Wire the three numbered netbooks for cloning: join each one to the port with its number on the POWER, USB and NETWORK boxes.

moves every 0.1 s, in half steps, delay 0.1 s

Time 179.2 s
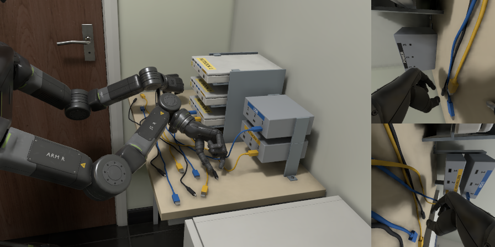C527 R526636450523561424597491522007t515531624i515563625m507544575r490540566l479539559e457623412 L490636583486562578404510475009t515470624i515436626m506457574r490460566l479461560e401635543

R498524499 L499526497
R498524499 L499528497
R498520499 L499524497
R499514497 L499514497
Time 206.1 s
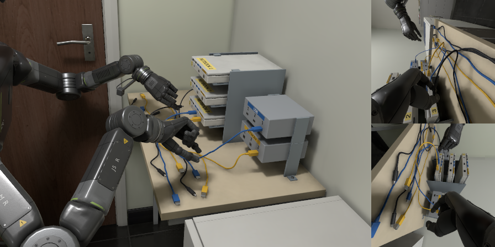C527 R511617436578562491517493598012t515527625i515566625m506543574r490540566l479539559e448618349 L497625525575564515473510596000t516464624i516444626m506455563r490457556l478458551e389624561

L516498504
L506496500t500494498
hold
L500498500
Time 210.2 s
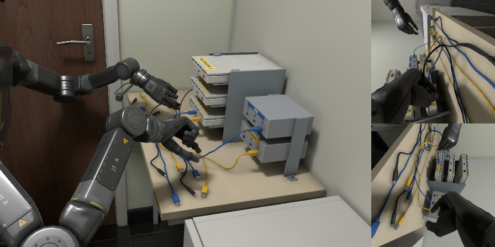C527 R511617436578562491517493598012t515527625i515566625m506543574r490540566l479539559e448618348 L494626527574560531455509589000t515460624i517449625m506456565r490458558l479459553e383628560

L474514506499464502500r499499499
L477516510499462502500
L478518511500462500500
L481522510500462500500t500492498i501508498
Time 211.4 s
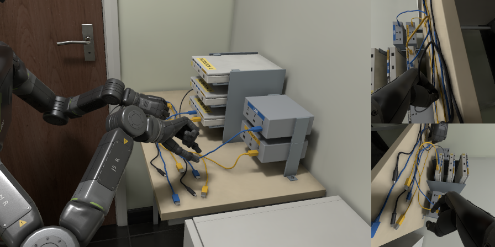C527 R511617436578562491517493598012t515527625i515566625m506543574r490540566l479539559e448618349 L486641532547561563416509554000t514461625i517451625m506456564r490457557l478459552e380644546

Lt501492498i501503499m500500502
Lt501501499i499494501m500501505r500500502l500500502
Lt501509500i498484502m500500506r500502507l501502504
Lt501511500i498484501m500500506l501501503
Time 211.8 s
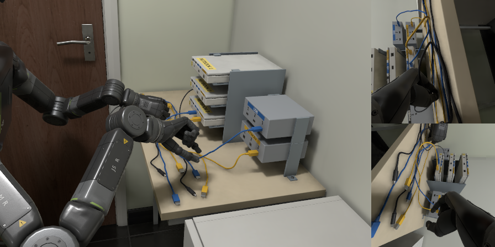C527 R511617435578562491517493598012t515527625i515566625m506543574r490540566l479539559e448618349 L485641532547561563416509554000t514462624i517448626m506456569r490458560l478459554e380644546

Lt502511500i499487500m500500505r500500504l500501502
Lt502509500i499491498r500500502l500500502
Lt503507500i499496499r500500502
hold
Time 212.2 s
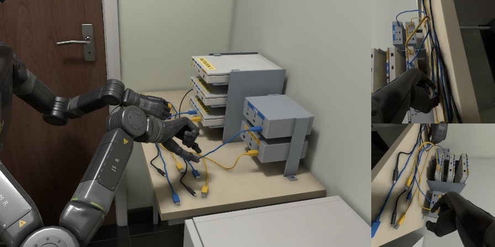C527 R511617435578562491517493598012t515527625i515566625m506543574r490540566l479539559e448618349 L485641532547561563416509554012t513472624i515434625m507456574r490460565l478460557e380644546

Lt504504500i500501500l501500502
Lt504503501
hold
Lt505502501l500501501
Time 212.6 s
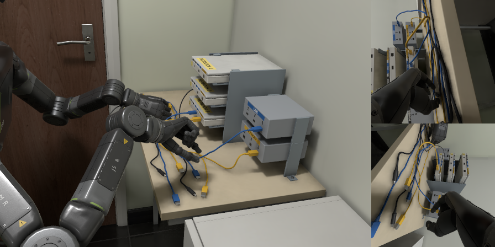C527 R511617435578562491517493598012t515527625i515566625m506543574r490540566l479539559e448618349 L486641532547561563416509554013t514473624i515435625m507456574r490460566l479461560e380644546

hold
Lt505501501
hold
Lt505501501
hold
Lt506501501e498510488
Le498526462
Le500542437
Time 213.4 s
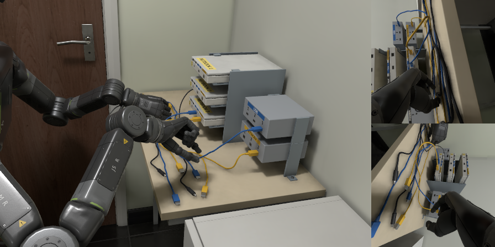C527 R511617435578562491517493598012t515527625i515566625m506543574r490540566l479539559e448618349 L485641532547561563416509554012t515473625i515435625m507456574r490460566l478461560e380646543

Re503494497 L500502500t506500500e501546423
Le502542416
Le504536411
Le507532410
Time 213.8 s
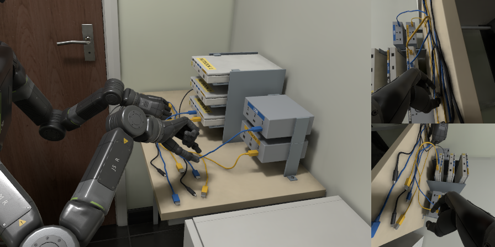C527 R511617435578561491517493598012t515527625i515566625m506543574r490540566l479539559e449617348 L486640532547561563416509554013t515473625i515435625m507456574r490460566l478461560e381654527

Lt505499500e510526407
Lt505498500e510518418
hold
hold
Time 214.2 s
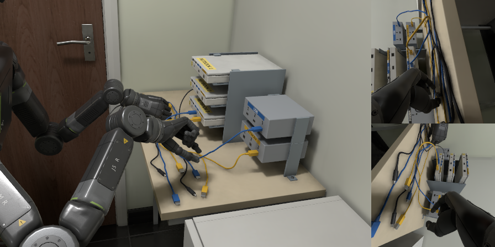C527 R511617435578562491517493598012t515527625i515566625m506543574r490540566l479539559e449617348 L486640532547561563416508554013t515473625i515435625m507456574r490460566l478461560e383658513

hold
L496502500498506499500t503497500i500501500
L493502501498512499500t503496500e485498533
L490502503498522499500e474494563
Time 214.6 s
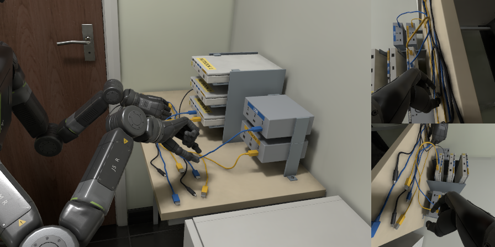C527 R511617435578562491517493598012t515527625i515566625m506543574r490540566l479539559e449617348 L485641532550561562418509557012t514472625i515435625m507456574r490460566l478461560e382658515

L488502504498530499500t504496499e470488574
L487502505498534499500
L489504506498536499500t504497499
L490504504498536499500
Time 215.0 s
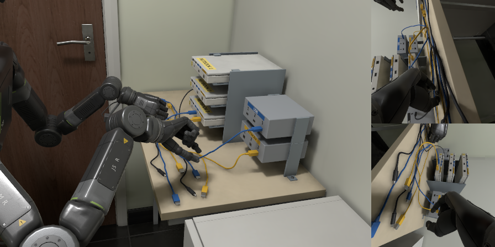C527 R511617435578562491517493598012t515527625i515566625m506543574r490540566l479539559e449617348 L484641532562561549433509573008t515469624i515436625m507456574r490460566l478461560e376655529

L491506505498534499500
L491508505498530499500
L494512504498524499500t505500501
L497514503497516501500
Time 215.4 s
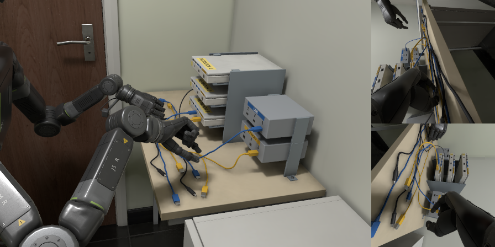C527 R511617435578561491517493598012t515527625i515566625m506543574r490540566l479539559e449617348 L482641532571561536449510585007t513468623i515436625m507456574r490460566l478461560e372651539

L499516502t504500501i500503500
Lt504497501i500505500
Lt504497501
Lt504496501i501507500
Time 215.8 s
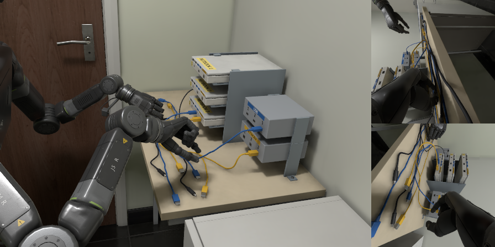C527 R511617435578561491517493598012t515527625i515566625m506543574r490540566l479539559e449617348 L482642532573560533452511587005t511467624i515437626m507456574r490460566l478461560e371651540

Lt504494500i501508499
Lt504493500i501509499
Lt504492500i501510499
Lt504497500
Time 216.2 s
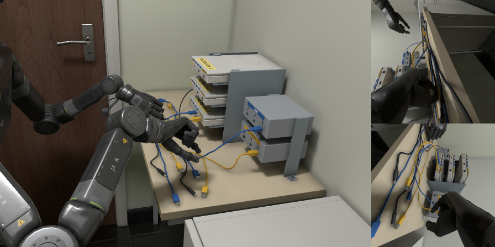C527 R511617435578561491517493598012t515527625i515566625m506543574r490540566l479539559e449617348 L482641532573560533452511587000t511462625i515440627m507456574r490460566l478461560e371651540

Lt504494498i501508497r500500499
Lt504490496i502512495m500500497r500500497l501499498
hold
L500508504t504489497i503514496m500500497r500500497l501499497
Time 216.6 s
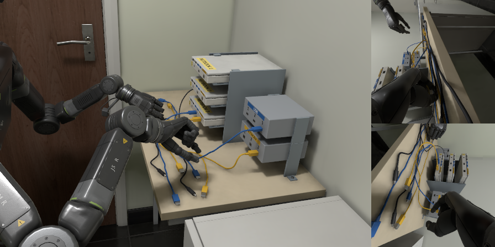C527 R511617435578561491517493598012t515527625i515566625m506543574r490540566l479539559e449617348 L482641532573560532452511587000t512461624i515440627m507456572r490460564l479461558e371651540

L498502504t503491498i502514496m500500497r500500497l501500497
L498494504m500500497r500500497
L499486502m500500497r500500497l500500498
L499482502t503490497m500500497r500500497l500500498
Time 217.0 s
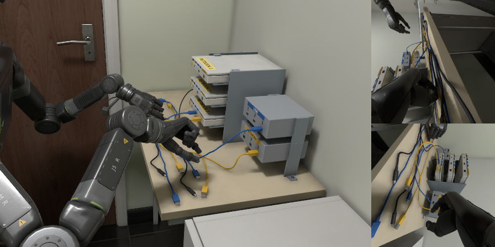C527 R511617436578562491517493598012t515527625i515566625m506543574r490540566l479539559e449617348 L482641532572562533452510587000t512462625i516442627m507456568r490460561l479460555e372650541

L498482499t502491497i501510497m500500497l500500498
L498488499t502492498i501508498r500499499l500499499
Lm499500500r500498500
L500496500m500500501
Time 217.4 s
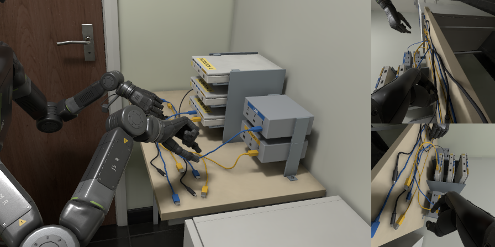C527 R511617436578561491517493598012t515527625i515566625m506543574r490540566l479539559e449617348 L482638532572562533452510587000t512462625i516441627m506456566r490459559l478460554e373649542

Lm500500502r500499501l500500501
hold
hold
L498484499e510500497
L500466494500504500500
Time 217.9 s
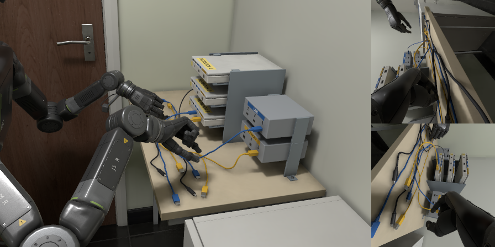C527 R511617436578562491517493598012t515527625i515566625m506543574r490540566l479539559e449617348 L482638532572562533452510587000t513462625i516441627m506456568r490458560l478460554e373649541

L511444479501514498500
L525432465503526499500
L545438464502532501500
L559454472502532501500
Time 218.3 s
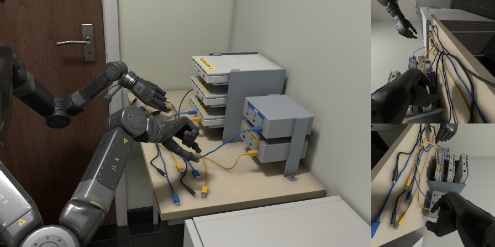C527 R511617435578561491517493598012t515527625i515566625m506543574r490540566l479539559e449617348 L488626526576561522465509593000t513462625i516441627m506456568r490458560l478460554e385643545

L561478488500522500500t501491497i502510497e567468495
L555492503t501490497i502511497m500500499r500500499l501500499
L536500508t501489496i502512496m500500498
L519498506t502492498i501509497
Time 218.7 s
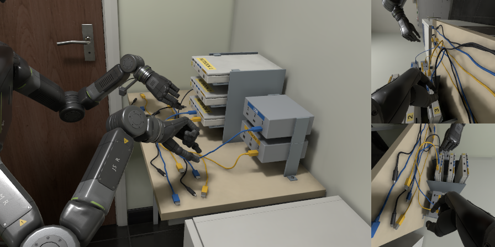C527 R511617436578562491517493598012t515527625i515566625m506543574r490540566l479539559e448617348 L499624525578561515474509596000t512462625i516442627m506456567r490458559l479460554e395638544

L507498503m500500499
Lm500500501
Li501508498r500500501l500500501
hold
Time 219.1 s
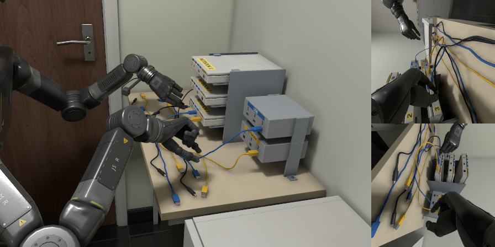C527 R511617436578562491517493598012t515527625i515566625m506543574r490540566l479539559e448617348 L500623526578561515474509596000t512463625i516442626m507456567r490458559l479460554e396637544

hold
hold
hold
L500498500502498496500t502490497
L502498501502496494500i501509497
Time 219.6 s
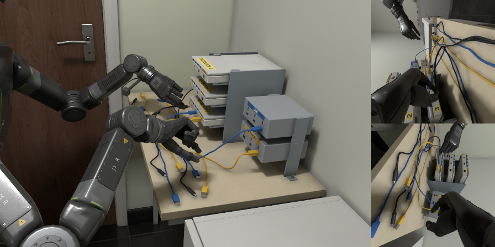C527 R511617435578562491517493598012t515527625i515566625m506543574r490540566l479539559e448617348 L500623526578560516474509596000t512462625i516442627m507456567r490458560l479460555e396638544

L502498501500496494500r499500499l500500499
L502496501i502510497
L502498501501498498500
L504498502
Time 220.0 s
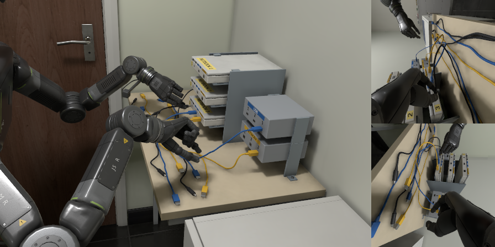C527 R511617435578562491517493598012t515527625i515566625m506543574r490540566l479539559e448617348 L501623526579558518472509596000t511462625i516442627m507456567r490458559l478459554e395638544

hold
L502496501
L502498501
L504498502
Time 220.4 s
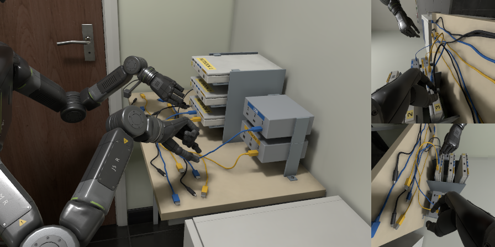C527 R511617436578562491517493598012t515527625i515566625m506543574r490540566l479539559e448617348 L502623526579558518472509595000t511462625i516442627m507456567r490458559l478460554e396638543

hold
L502496501
L502498501t503490497m500500499
hold
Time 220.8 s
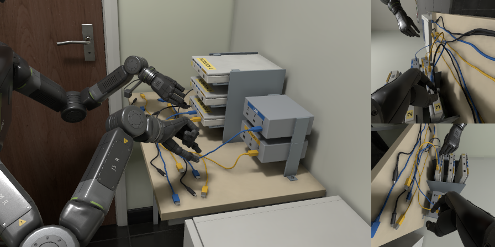C527 R511617435578562491517493598012t515527625i515566625m506543574r490540566l479539559e448617348 L502623527579558518472509596000t512462625i516442627m507456567r490458559l478460554e396638543

Lt503489496i501511496r500499499
Lt503487496i502513496m500500498r500499498l500499499
Lt503486496l500499498
Lt503485495i502514495m500499497r500499498
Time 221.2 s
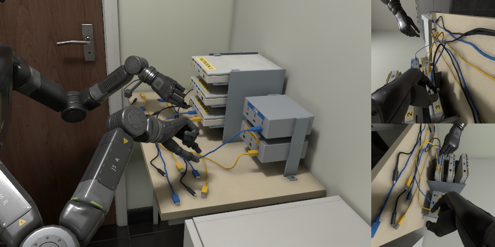C527 R511617435578562491517493598012t515527625i515566625m506543574r490540566l479539559e448617348 L503623527579558518472509596000t512462625i517442627m507456565r490458558l478459553e396638543

Lt503484495i502516494
Lt503482494i502518493
L500496500r500500499l501500499
L502496501
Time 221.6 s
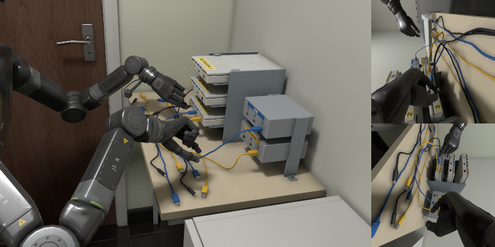C527 R511617436578562491517493598012t515527625i515566625m506543574r490540566l479539559e448617348 L503623527579558518472509595000t512461625i517443627m507455563r490457557l478459552e396638543

L504496502
L504498502
L504500502
hold
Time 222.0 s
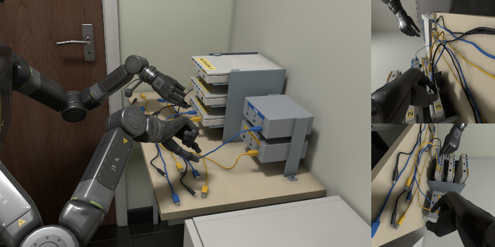C527 R511617435578561491517493598012t515527625i515566625m506543574r490540566l479539559e448617348 L503623527579558518472509596000t512461625i517443626m507455563r490457556l478459551e397638543

hold
hold
Lt505482493
hold
hold
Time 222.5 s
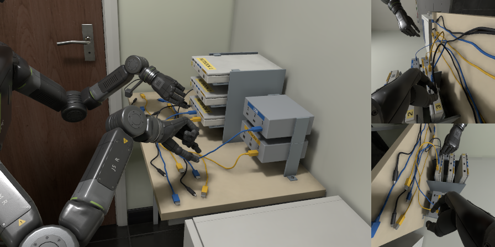C527 R511617436578562491517493598012t515527625i515566625m506543574r490540566l479539559e449617348 L503623527579558518472509596000t512461625i517443626m507455563r490457556l478459551e397638543

hold
L504500502t504481493i502518493
hold
L506502500
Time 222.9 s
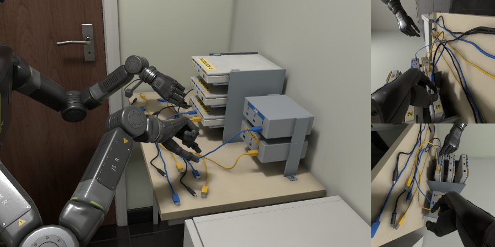C527 R511617435578562491517493598012t515527625i515566625m506543574r490540566l479539559e449617348 L503623527579558518472509596000t513461625i517443626m507455563r490457556l478459551e397638543

hold
L504500502
L500498500
hold
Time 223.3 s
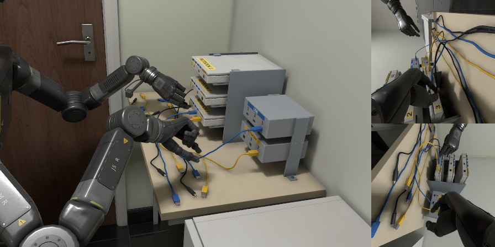C527 R511617436578562491517493598012t515527625i515566625m506543574r490540566l479539559e449617348 L503623527579558518472509596000t513461625i517443626m507455563r490457556l478459551e397638543

hold
hold
L498498499
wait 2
L500500500t503485495i501514495
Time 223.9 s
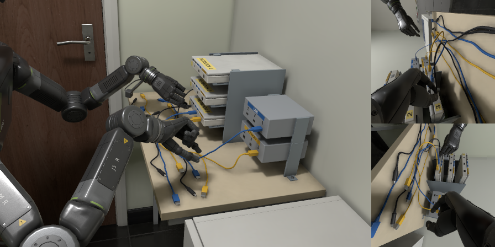C527 R511617435578562491517493598012t515527625i515566625m506543574r490540566l479539559e448617348 L503623527579558518472509595000t512461625i516442626m507455563r490457556l478459551e397638543

Lt501495499i500505499
Lt500501500i500499500
Li501499500
Lt500502500i500498500
Lt500502500i500498500
Lt501506499i499495499m500500502r500501501l500501501
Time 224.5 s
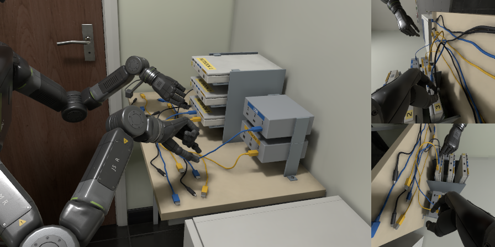C527 R511617435578562491517493598012t515527625i515566625m506543574r490540566l479539559e448617348 L503624527579558518472509595002t512464625i517440627m507455563r490457556l478459551e397638543

Lt502506500i499496499m500499504r500503503l501502503
Lt502504500i499498499m500501506r500502506l500502505
Lt502501500i499501500m500503506r500501504
Lm500502505r500500503
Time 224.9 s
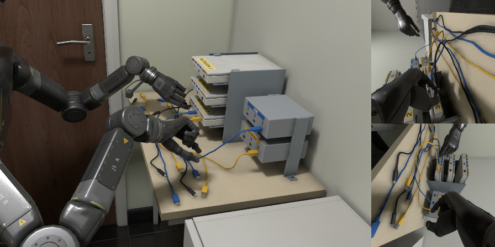C527 R511617435578562491517493598012t515527625i515566625m506543574r490540566l479539559e448617348 L503623527579558518472509595009t514469625i516436626m507455568r490460560l478461555e397638543

L496500498i500501500m500500505r500500502l501500502
L496502498m500500502r500500502
L494502498m500500502r500500502l501500502
L496502498r500500502l500500502
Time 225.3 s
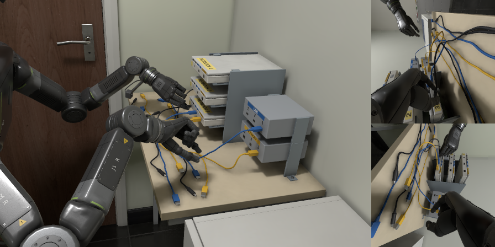C527 R511617435578562491517493598012t515527625i515566625m506543574r490540566l479539559e448617348 L503624526579558518472509595007t515469624i516438626m507457573r490460563l479461557e396638543

Lr500500502
L498500499r500500502l500500502
Lm499500501
hold
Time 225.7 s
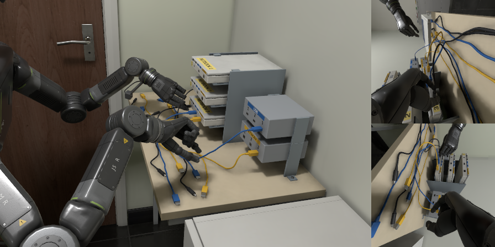C527 R511617435578562491517493598012t515527625i515566625m506543574r490540566l479539559e448617348 L503625526579558518472509595006t515469624i516438626m506457574r490460566l479461560e396638543

hold
L498496499
L497494501t500497500i500504500
Lt500495500i500506500
Li500506500
Lt500495500i501507500
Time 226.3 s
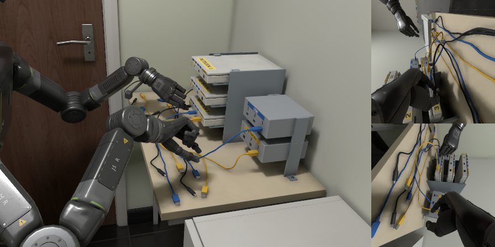C527 R511617435578562491517493598012t515527625i515566625m506543574r490540566l479539559e448617348 L503624526579558518472509596002t515466624i516441626m506457574r490460566l479461560e396638543

Lt501497499i501505498
Lt501489496i502513495m500500498r500500498l500500498
Lt502481492i503519491m501500497r500500497l501500497
Lt503478491i504521490
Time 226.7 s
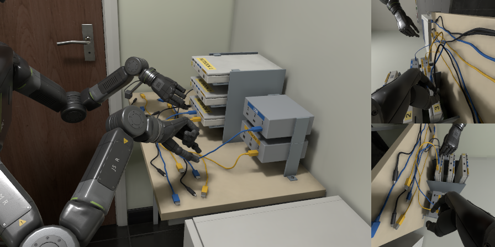C527 R511617435578562491517493598012t515527625i515566625m506543574r490540566l479539559e448617348 L503624526579558518472509595000t515465624i516444626m506457574r490460565l478461559e396638543

Li504521491m500500497r500500497l501499497
L498496499t502485495i502515494m500500497r500500497
Lt502491497i502509497m500500497l501500498
L498494499m500500497r500500497l500500498
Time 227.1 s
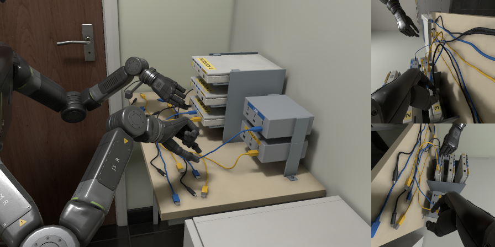C527 R511617436578562491517493598012t515527625i515566625m506543574r490540566l479539559e448617348 L503624526579558518472509596000t515464624i516444625m506457570r490460561l479460555e396638543

L500494500m500500497l500500498
L504496502m500500497r500499497l500500498
L509498504m500500497l500499498
L511498505t501489497i501511496m500500497
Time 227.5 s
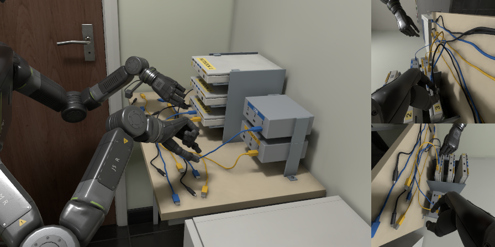C527 R511617436578561491517493598012t515527625i515566625m506543574r490540566l479539559e448617348 L503624526579558518472509596000t516464624i517444626m506457566r490459558l479460553e397638543

L515498506t500487496i501513495m500499498r499499498
L514498508t500485495i502515494m500499498l500499499
L512498507t500483494i503517493r500499499
Lt500481493i503518493m500499499r500498499
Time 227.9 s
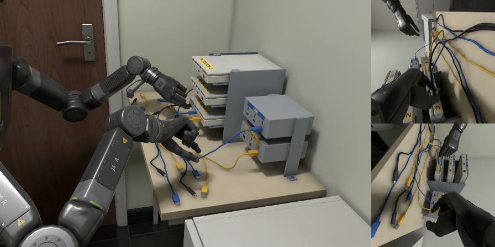C527 R511617435578562491517493598012t515527625i515566625m506543574r490540566l479539559e448617348 L505624526579559517472509596000t517464624i517445625m506456563r490458556l478459552e398637543

Lt499479492i502520491
hold
hold
L508502507t500479491i501522490
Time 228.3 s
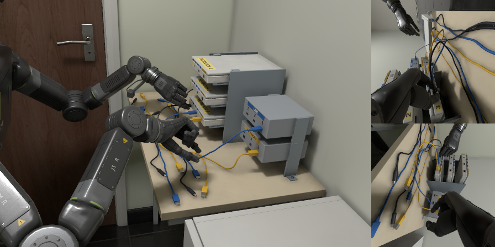C527 R511617436578562491517493598012t515527625i515566625m506543574r490540566l479539559e449617348 L505624527579559518472509596000t517462624i520445625m506455563r490457556l478458551e398637543

L508504507
L508504507
Lt501483493
Li503518491
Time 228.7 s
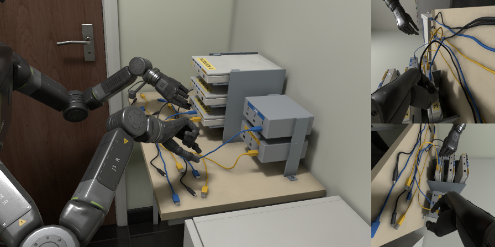C527 R511617436578562491517493598012t515527625i515566625m506543574r490540566l479539559e449617348 L506625527579559518472509596000t516458622i517449624m506455563r490457556l478458551e398637543

hold
Li503519491
hold
Lt502482493
Lt502482492
L499496502
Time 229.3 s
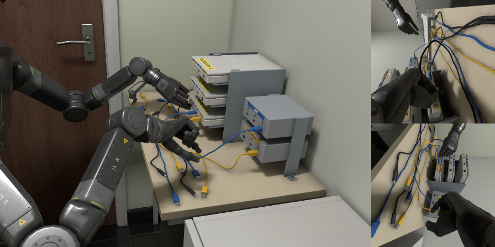C527 R511617435578562491517493598012t515527625i515566625m506543574r490540566l479539559e448617348 L506625527579558518472509596000t516458623i517449625m506455563r490457556l478458551e398637543

Lt502481492i503520490
hold
Lt501491497i501510496
Lt500500499i501500500
Lt500501500i500499500
Lt500501500i500498500
Lt500501500i500498500
Lt500502500i500497500
